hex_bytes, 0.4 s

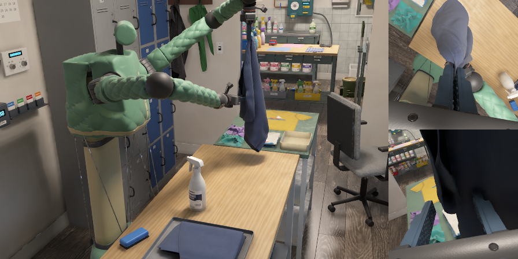R 231 635 2201, 62 17 76, 77 0 -63, 51. L 278 294 2180, 0 100 0, 5 0 -100, 4. Base. Camera 1861, -1 35 94, 100 3 0

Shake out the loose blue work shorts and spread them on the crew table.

800800800800800800894800800800800800800FFF800800800
